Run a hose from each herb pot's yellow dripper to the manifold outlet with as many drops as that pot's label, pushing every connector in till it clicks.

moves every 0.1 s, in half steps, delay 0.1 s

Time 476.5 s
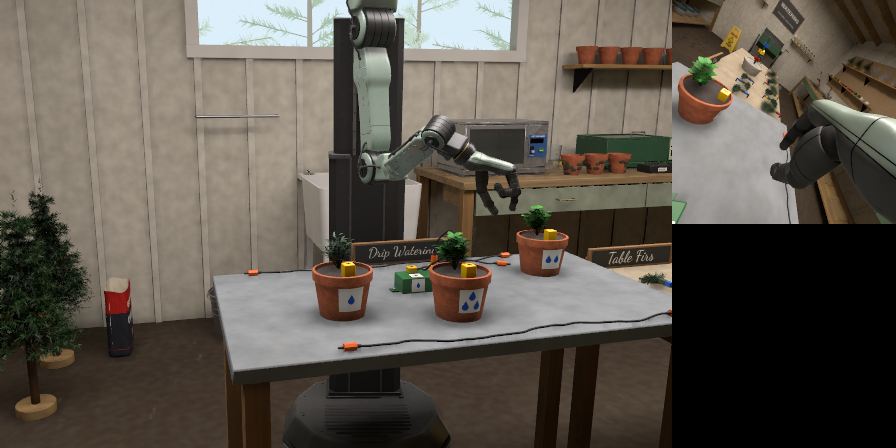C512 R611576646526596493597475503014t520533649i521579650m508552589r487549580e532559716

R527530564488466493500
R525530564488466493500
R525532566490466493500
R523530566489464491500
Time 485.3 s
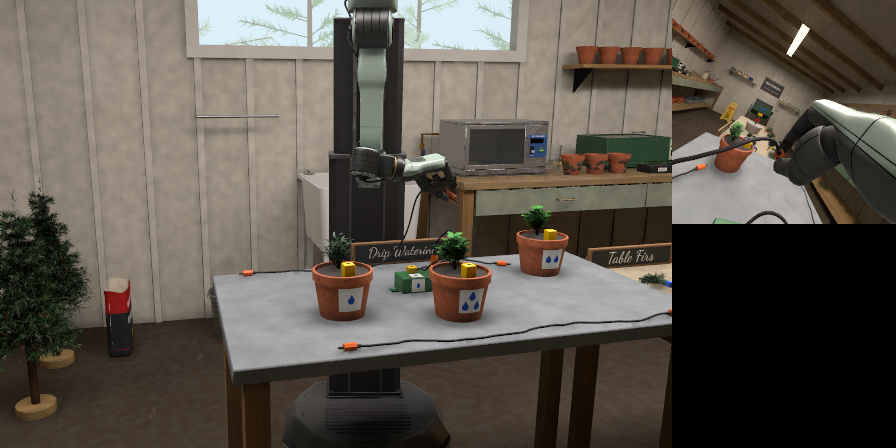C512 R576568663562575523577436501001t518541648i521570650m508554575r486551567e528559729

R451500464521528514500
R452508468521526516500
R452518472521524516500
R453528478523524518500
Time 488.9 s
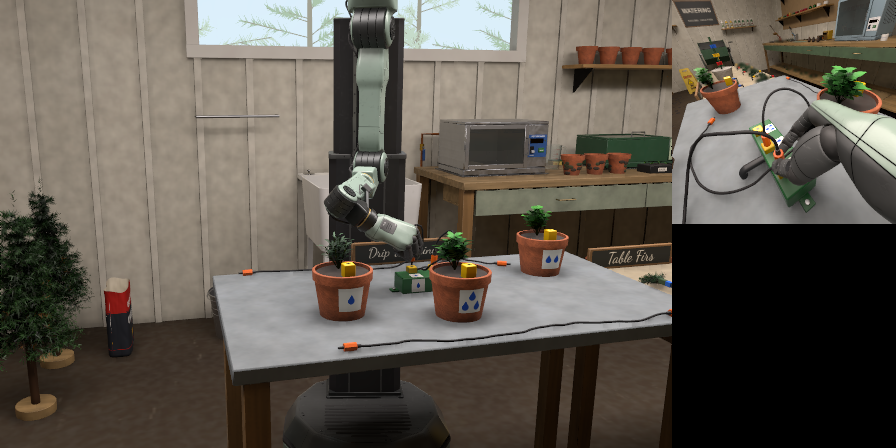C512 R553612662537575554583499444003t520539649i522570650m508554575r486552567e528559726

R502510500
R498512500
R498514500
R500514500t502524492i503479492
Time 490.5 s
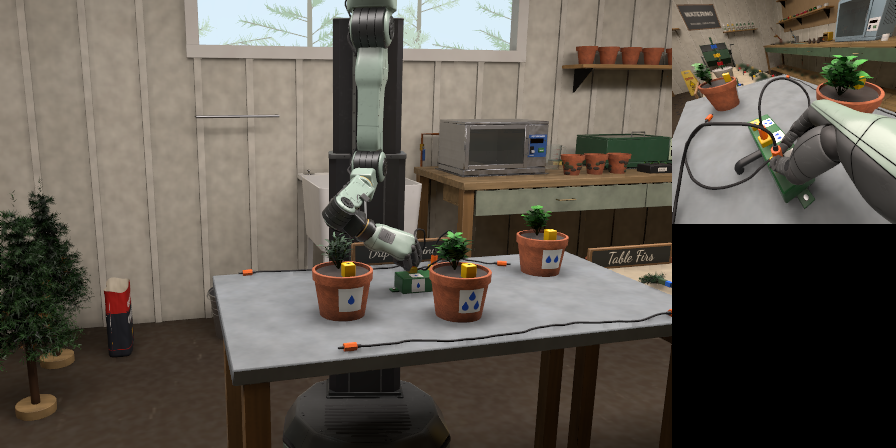C512 R553618661539574554583497445001t525541648i523570650m508554575r486552567e527559723

R508496507
R506494506
R504496504
R504496502
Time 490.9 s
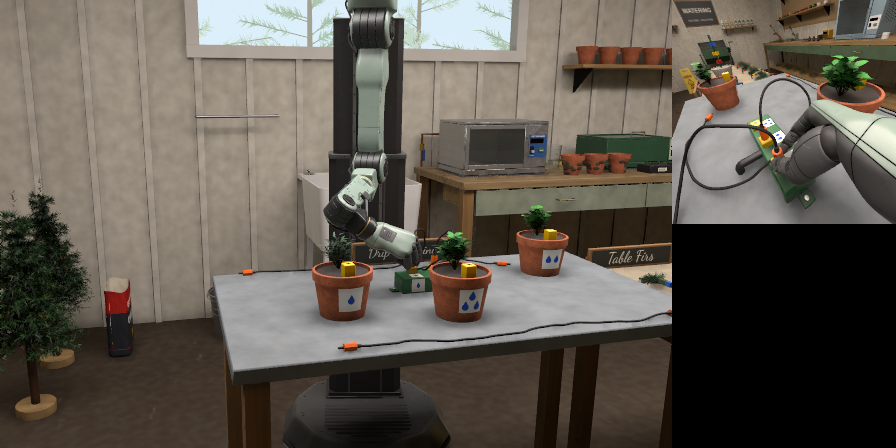C512 R553617661538575554583499444001t523541648i521570650m508554575r486552567e528559725

R504496502
hold
hold
Rt501522492i504477491
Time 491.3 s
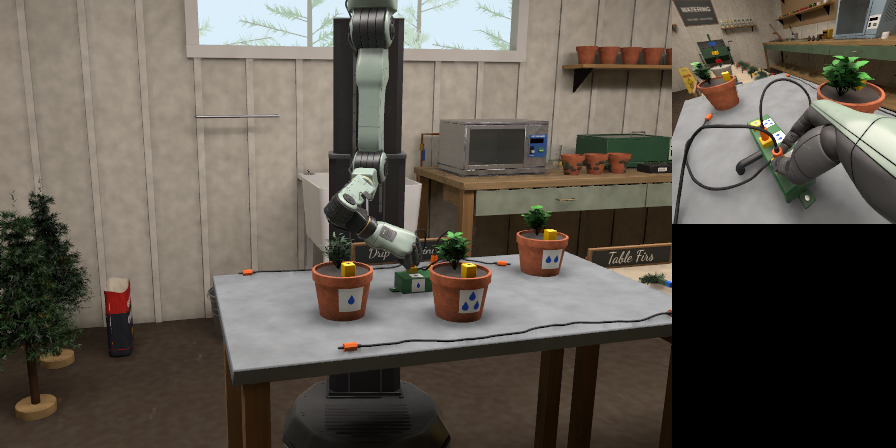C512 R553617662537575554583499444001t522541648i521570650m508554575r486552567e528559725

Rt499500500i500499500
Rt500499500i500501500
hold
Rt501500499i500500499
Ri500501499
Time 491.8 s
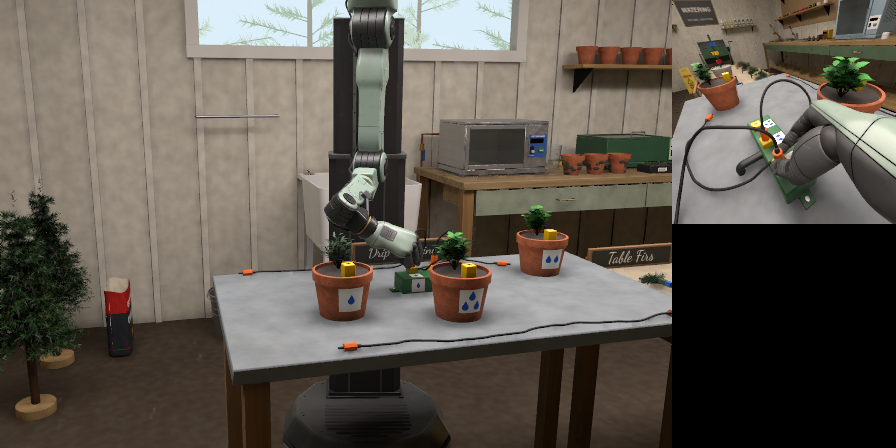C512 R553616662537575554583499444006t521538648i521572650m508554575r486552567e528559725

Rt501497500i499505500m500500501r500500501
Rt500495500i499507500m500500502r500498505
Rt498495500i499505500m500499509r500496508
Rt498498500i500502500m500499506r500497508
R498494494i500501500m499499509r500499506
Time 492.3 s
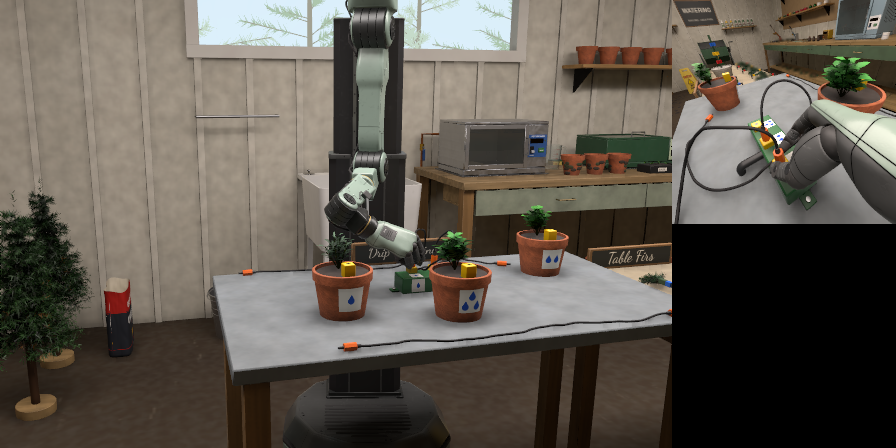C512 R553616662538575554583499444013t521533648i520578650m509553579r487550572e528559725

R495482484m499500506r500500505
R492466467m500500506
R488448451
R484436441
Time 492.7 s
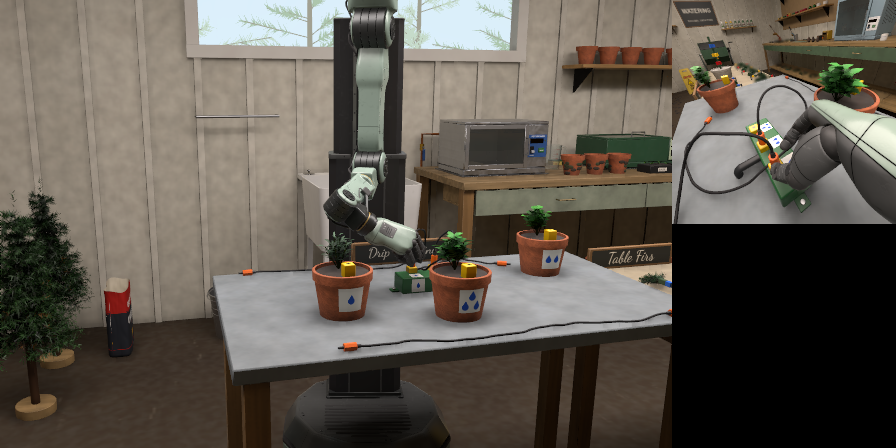C512 R553612658538575554583499444013t520533648i521579650m508552588r487549579e527559722

R485432439
R488442447
R491460463
R496478480
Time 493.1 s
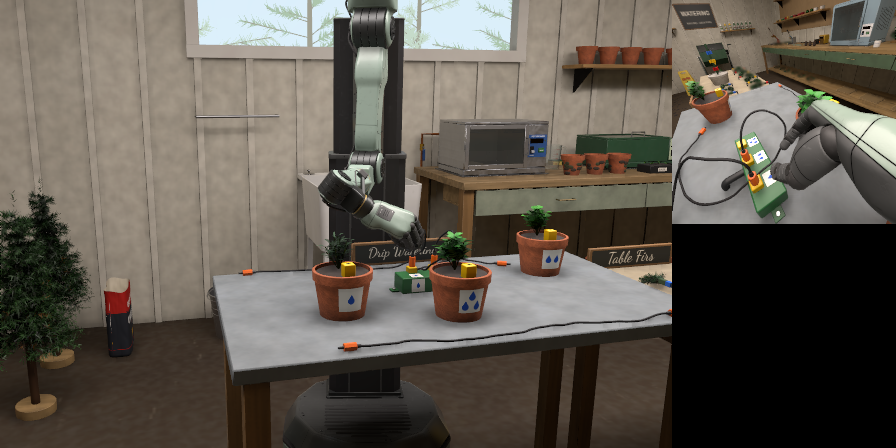C512 R549599646537575554583499444013t520533648i521579650m508552589r486549579e524558711

R499490492
R500496498
hold
hold
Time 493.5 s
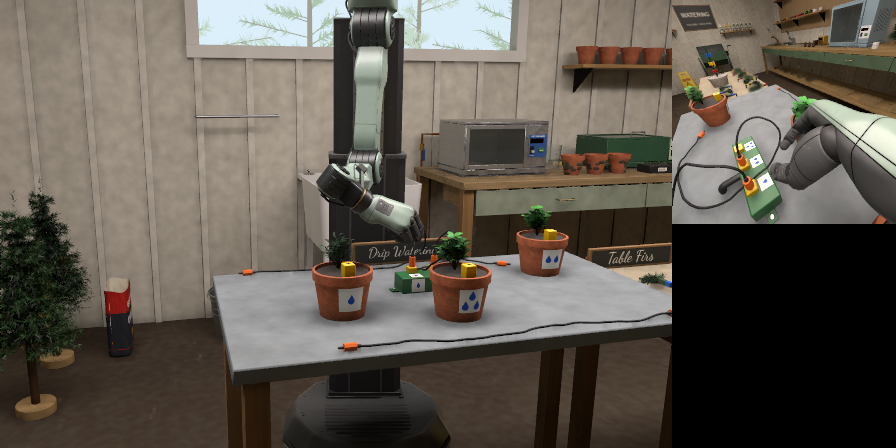C512 R549595643537575554583499444013t520533648i521579650m508552589r486549579e523557708

R495492492
R489482481498502502500
R482474467497504508500
R477472454497506514500
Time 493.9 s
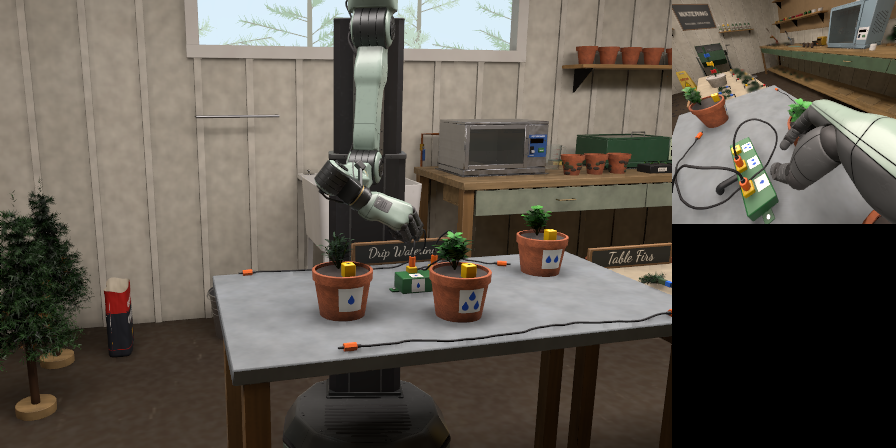C512 R547593640537576553583499444013t520533648i521579650m508552589r486549579e522557706

R474474444494510522500
R474478440492514527500
R474482440492514531500
R472486440491514533500
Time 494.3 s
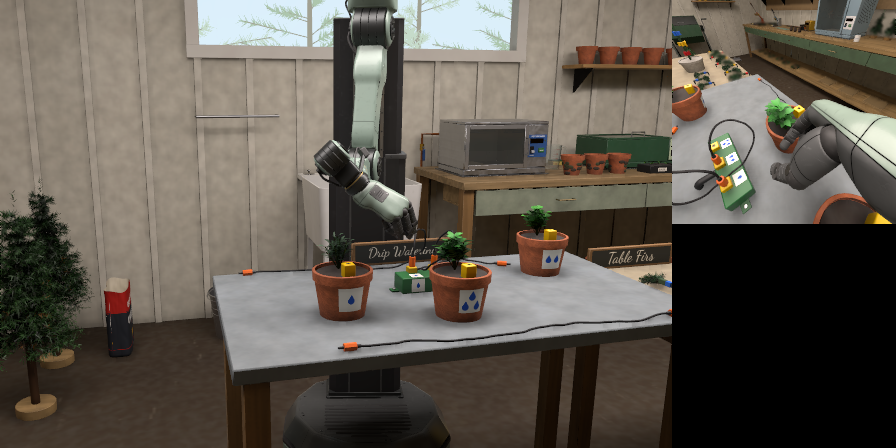C512 R541588627527584547577511437013t520533648i521579650m508552589r486549579e521555699

R472492440489516533500
R475494438489516533500
R475496438489514533500
R475498438489514533500
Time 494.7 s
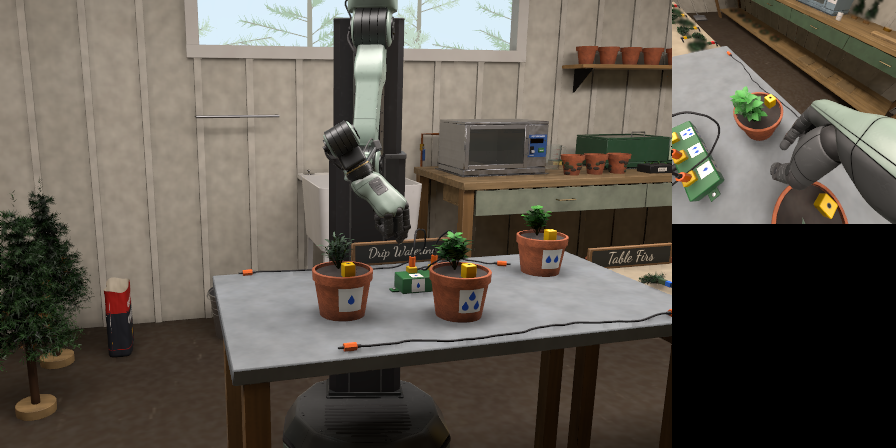C512 R535586613510591539564524427013t520533648i521579650m508552589r486549579e521553692

R475500438489516533500
R475500438489516533500
R475502438489514533500
R474504440489514533500
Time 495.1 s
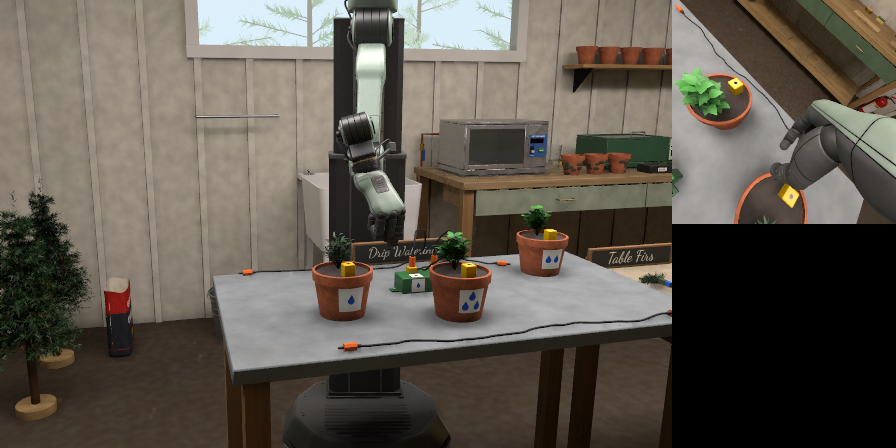C512 R528586599491594533548533419013t520533648i521579650m508552589r486549579e523550685

R475506438489516533500
R477508438491516533500
R477508438491514533500
R475508438489514533500
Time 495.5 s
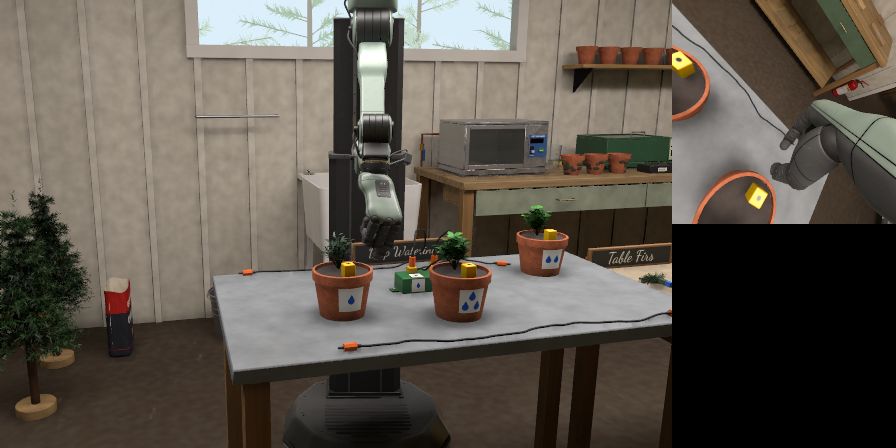C512 R522587585472591529529537412013t520533648i521579650m508552589r486549579e526547677

R475510438489514533500
R475514438489514533500
R477516438489514533500
R478516440490512531500
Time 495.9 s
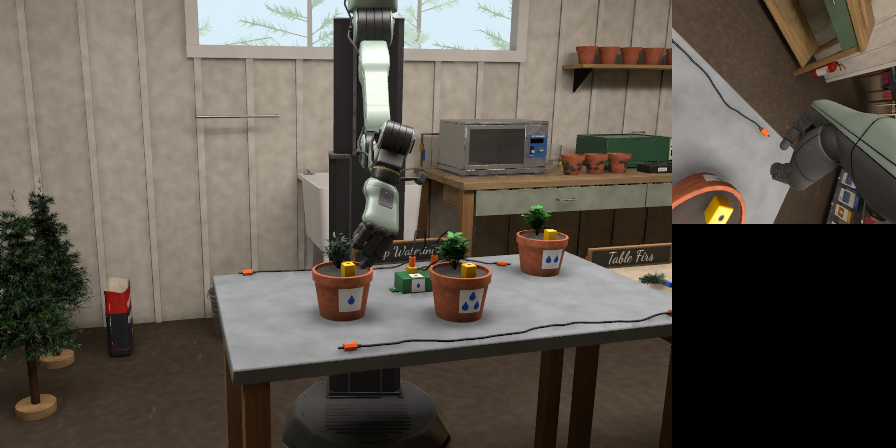C512 R515589571454584528509536407013t520533648i521579650m508552589r486549579e530542668

R480518448492510525500
R481518458495506518500
R486514473495502510500
R493510485
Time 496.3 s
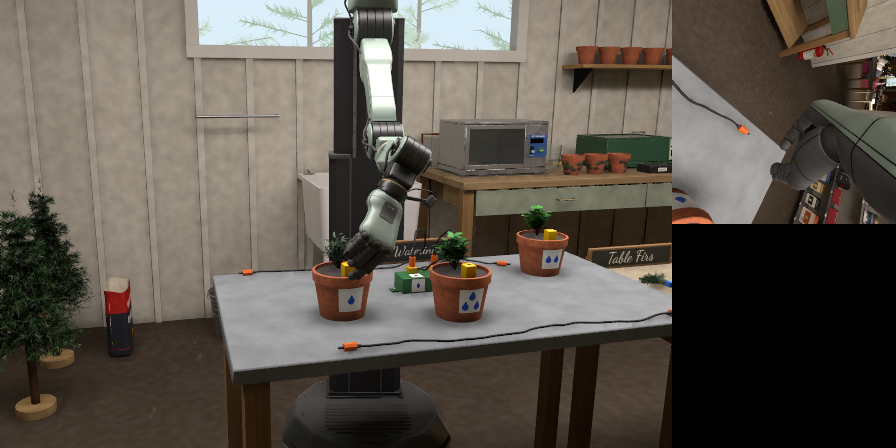C512 R510592560442577528497532405013t520533648i521579650m508552589r486549579e533534659

R496508496
R498504498
hold
hold
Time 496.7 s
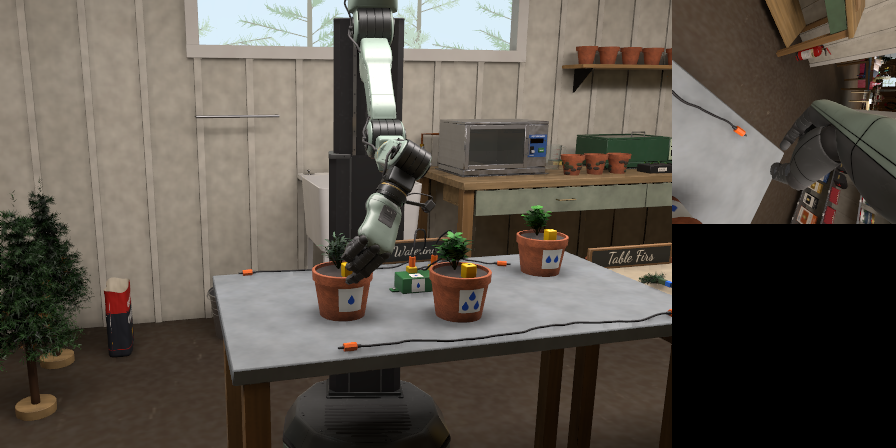C512 R510593559441576527497531405013t520533648i521579650m508552589r486549579e533533657

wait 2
R500508500e500508500
R500524500e502524500
R500540500e502538500
R500550500e502542500
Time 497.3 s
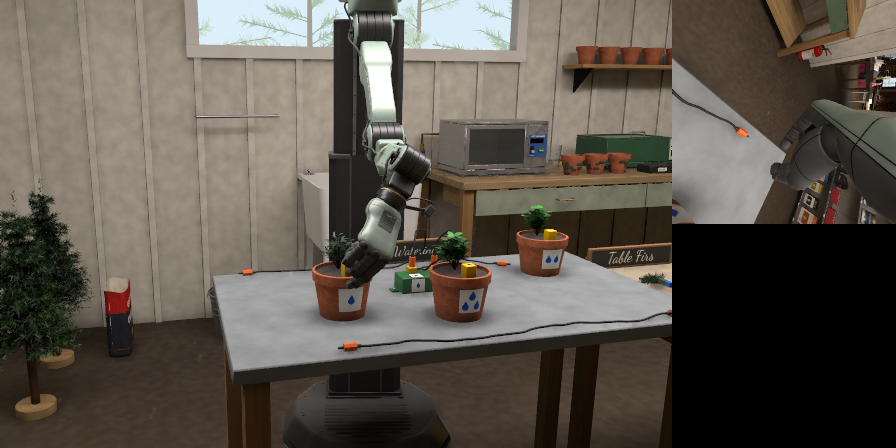C512 R509597559441576527497531405013t520533648i521579650m508552589r486549579e533535657

R500550500e502540498
R500544500e502538498
R500536500e500538500
R500536500e500540500
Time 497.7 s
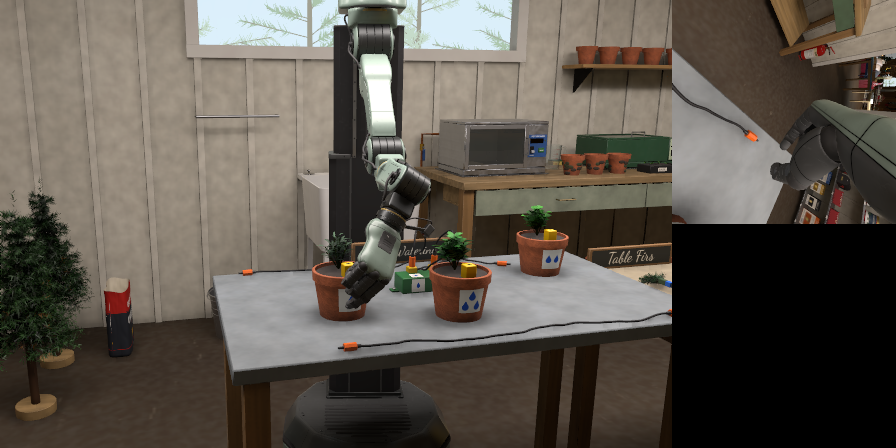C512 R509608559441576527497531405013t520533648i521579650m508552589r486549579e533544657

R500534500e500542500
R500522500e502536500
hold
hold
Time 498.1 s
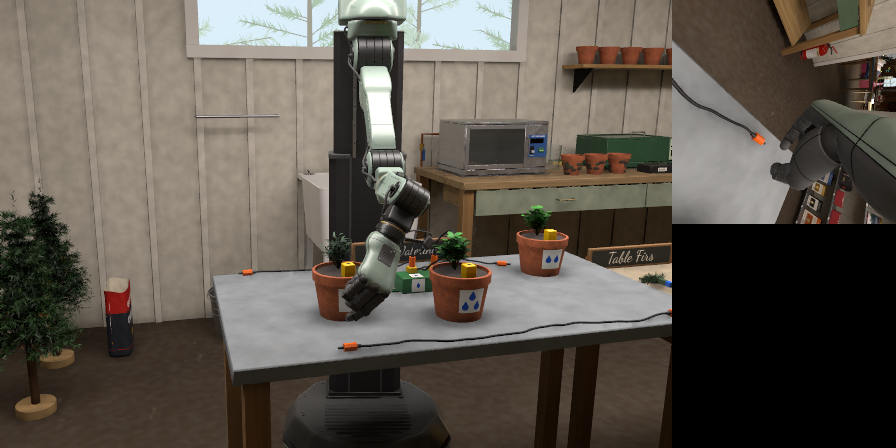C512 R509614559441576527497531405013t520533648i521579650m508552589r486549579e533552657

hold
hold
hold
R502502500496498502500
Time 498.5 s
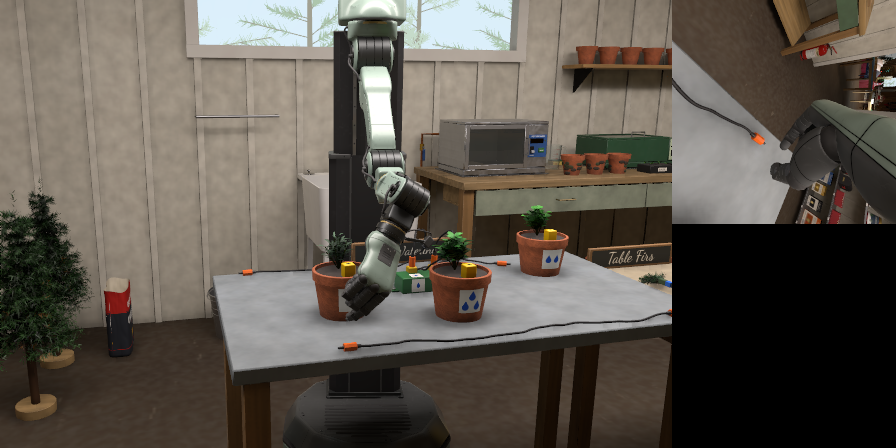C512 R510613559441576527497531405013t520533648i521579650m508552589r486549579e533553657

R502502500492496503500
R504506502487492507500
R506508502483488509500
R508510501477484512500
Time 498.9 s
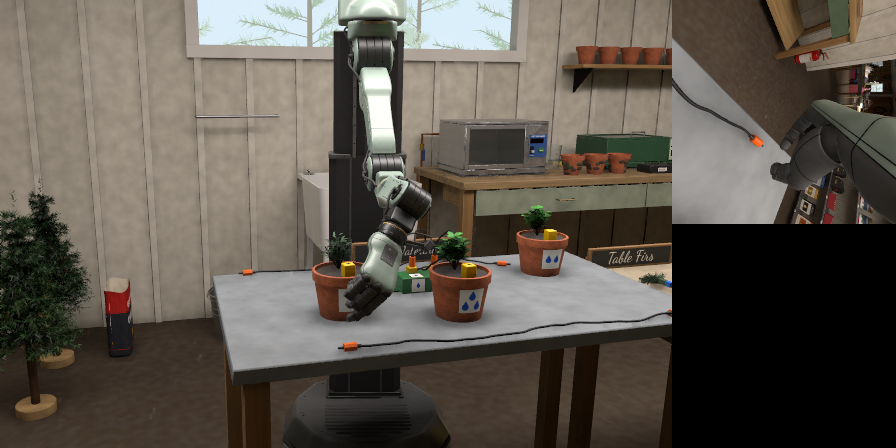C512 R510614559438576519501524403013t520533648i521579650m508552589r486549579e534556661

R510510499473484514500
R510512501473482512500
R508510501473482512500
R506510500475484512500
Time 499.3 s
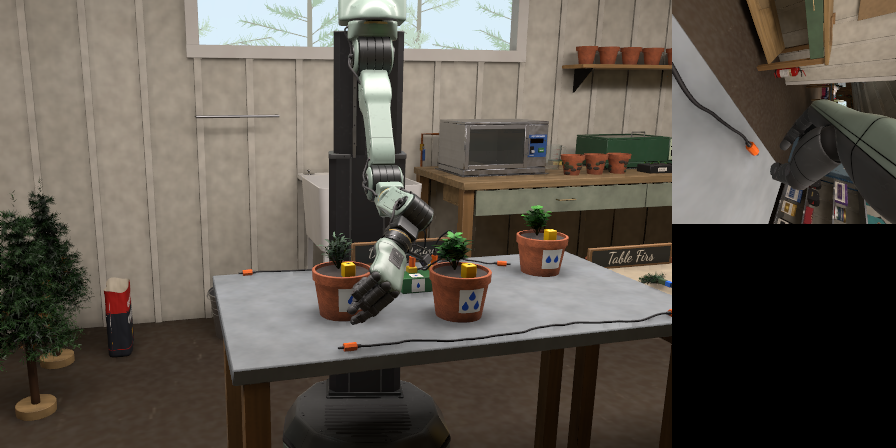C512 R512616558430571496512506401013t520533648i521579650m508552589r486549579e534564673

R506510500479486510500
R506508500485490507500
R504506500492492505500
R502502500496496504500
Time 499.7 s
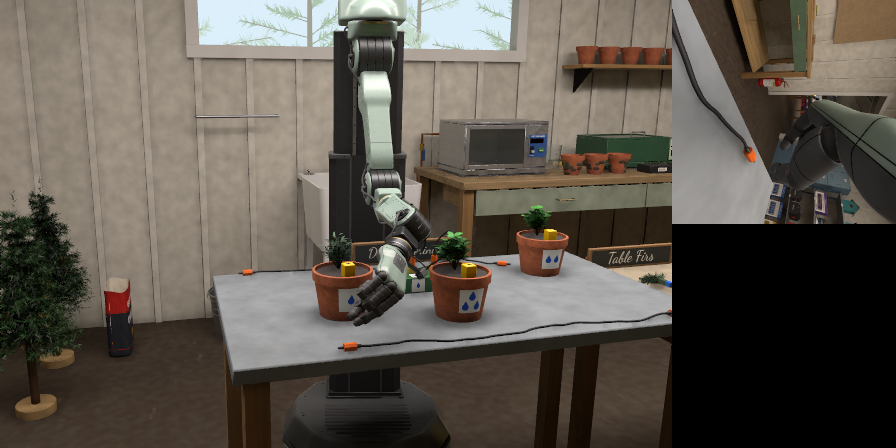C512 R513617557427565480521493402013t520533648i521579650m508552589r486549579e534569682

hold
hold
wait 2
R498512500
R496528500
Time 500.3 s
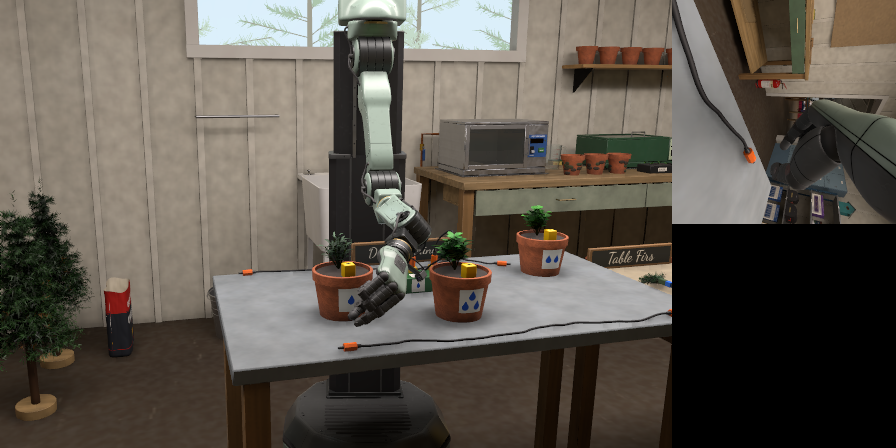C512 R513618557426564478522492403013t520533648i521579650m508552589r486549579e534570683

R496544500
R494554500
R494552500
R494542500
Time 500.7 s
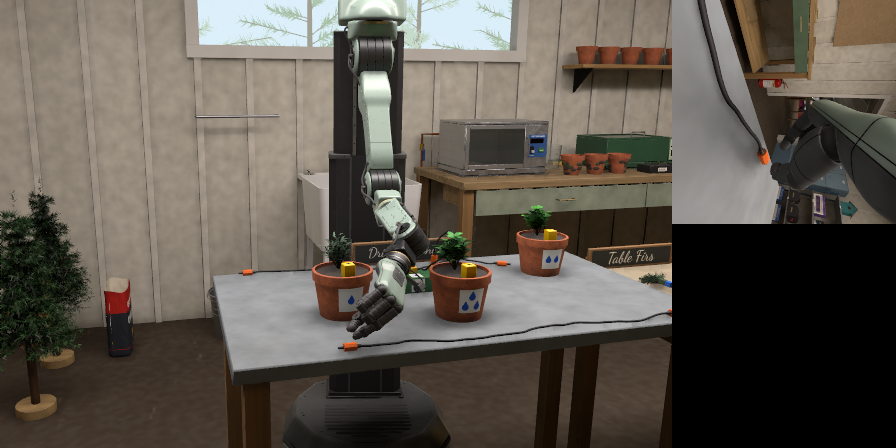C512 R512626557426564478522492403013t520533648i521579650m508552589r486549579e534569681

R496526500
R498516500
hold
Rt501499501
